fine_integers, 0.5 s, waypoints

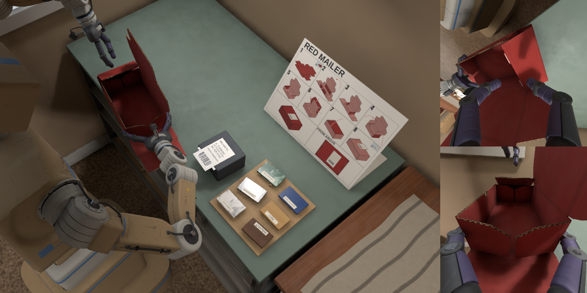R 430 21 799, 28 93 -24, 96 -29 0, 126, tips 0 -84 139, 0 82 140. L 484 240 916, 5 -42 -91, 64 71 -29, 44, tips 0 31 146, 0 -30 147. Base. Camera -7 -754 1985, 39 37 -84, 69 -73 0
42971,2135,79912,-16282,-12030,-12689,12610,0,-8428,13904,0,8152,14031,48366,23975,91594,9787,27272,-5704,4449,0,3104,14615,0,-3005,14652,0,0,0

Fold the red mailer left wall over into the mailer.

41777,-1666,79904,-15574,-12544,-12225,12610,0,-5304,14900,0,3498,14933,47561,27164,89262,2808,28709,-12744,4485,0,3131,14646,0,-3031,14658,-2,-3,-2
